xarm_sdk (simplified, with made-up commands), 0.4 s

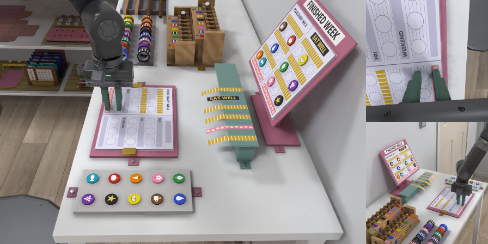R 452 62 24, 0 1 -100, -99 15 0, 19. Camera 483 -629 564, 17 73 -66, 98 -18 5
arm.set_servo_cartesian([451.6, 62.0, 24.3, 179.8, 0.4, -98.5])
arm.set_gripper_position(144)

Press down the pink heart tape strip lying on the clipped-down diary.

arm.set_servo_cartesian([460.8, 61.8, 53.6, 180.1, 0.0, -91.6])
arm.set_gripper_position(175)
